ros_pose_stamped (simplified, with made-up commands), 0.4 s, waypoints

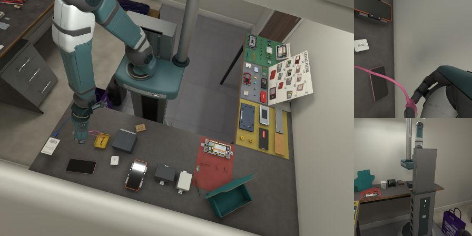R 399 -196 305, -4 -59 -81, 87 37 -31, 4, tips 18 33 107, 18 59 108, 6 45 63. Base. Camera 591 208 1102, -45 2 -89, -22 97 14
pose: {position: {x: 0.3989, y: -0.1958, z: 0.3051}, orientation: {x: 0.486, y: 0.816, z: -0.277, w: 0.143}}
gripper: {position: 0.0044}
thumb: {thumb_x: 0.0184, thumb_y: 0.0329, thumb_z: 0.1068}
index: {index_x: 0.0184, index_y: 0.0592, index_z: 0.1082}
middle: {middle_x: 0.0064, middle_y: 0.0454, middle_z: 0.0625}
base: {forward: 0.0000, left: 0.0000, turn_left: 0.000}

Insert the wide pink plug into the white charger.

pose: {position: {x: 0.4008, y: -0.1714, z: 0.3989}, orientation: {x: 0.407, y: 0.858, z: -0.293, w: 0.109}}
gripper: {position: 0.0000}
thumb: {thumb_x: 0.0207, thumb_y: 0.0550, thumb_z: 0.0925}
index: {index_x: 0.0231, index_y: 0.0373, index_z: 0.0922}
middle: {middle_x: 0.0065, middle_y: 0.0454, middle_z: 0.0626}
